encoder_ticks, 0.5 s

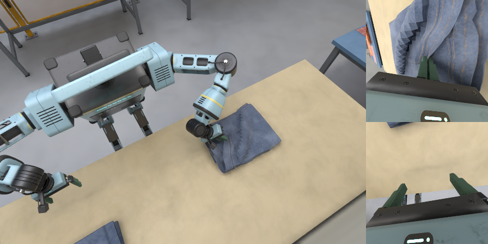R joints -28 107 74 124 107 -93 50, 401 -329 174, 0 6 -100, 2 -100 -6, 110. L joints -43 126 51 122 -127 97 -131, 482 403 41, 28 65 -70, -27 -65 -71, 2. Torso joints 354. Base. Camera 834 -3 1058, -46 23 -86, 50 87 -3
1725,3269,2886,3463,3265,991,2619,110,1563,3487,2629,3437,604,3146,562,2,354,0,0,2048

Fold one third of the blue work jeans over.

1725,3269,2886,3463,3265,991,2619,110,1566,3502,2640,3439,633,3167,585,2,354,0,0,2048
